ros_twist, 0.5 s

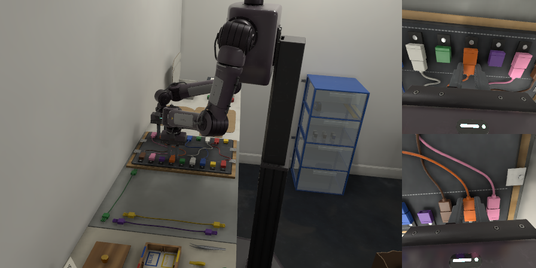R 471 -195 35, -1 3 -100, 99 16 0, 21. L 349 -6 36, 1 -4 -100, 99 14 0, 21. Base. Camera -107 1446 852, 20 -89 -42, -97 -25 6

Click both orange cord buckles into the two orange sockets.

right_twist: {linear: {x: -0.005, y: 0.033, z: 0.000}, angular: {x: 0.00, y: 0.00, z: 0.00}}
right_gripper: {position: 0.000}
left_twist: {linear: {x: 0.004, y: -0.034, z: 0.001}, angular: {x: 0.00, y: 0.00, z: 0.00}}
left_gripper: {position: 0.000}
cmd_vel: {linear: {x: 0.000, y: 0.000}, angular: {z: -0.002}}
